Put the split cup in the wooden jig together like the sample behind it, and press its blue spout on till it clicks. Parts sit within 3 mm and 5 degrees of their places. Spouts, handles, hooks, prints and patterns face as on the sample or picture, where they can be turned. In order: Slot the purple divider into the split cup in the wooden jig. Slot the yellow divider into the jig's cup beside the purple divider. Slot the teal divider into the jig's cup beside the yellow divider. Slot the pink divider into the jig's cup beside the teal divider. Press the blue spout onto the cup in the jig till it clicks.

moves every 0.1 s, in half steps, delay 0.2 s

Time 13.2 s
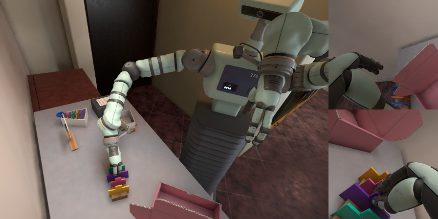C537 R471654338505599486531485406000t513534604i519544605m503544605e470586432 L555555315500600500526500596081t513510603i518411604m503410605e637515343

Ri498477486
Rt505533479
hold
R503488500
R503472500
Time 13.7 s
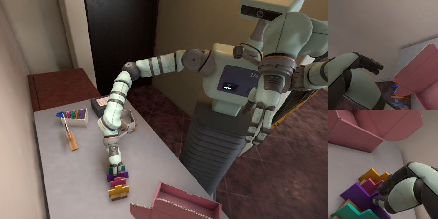C537 R471654338505599486531485406000t513534604i517544605m503544605e470586432 L555555315500600500526500596081t513510603i518411604m503410605e637515343

R503450503
R503428503
R501414516500496500500
R499412537500492500500
R495430565500492500500
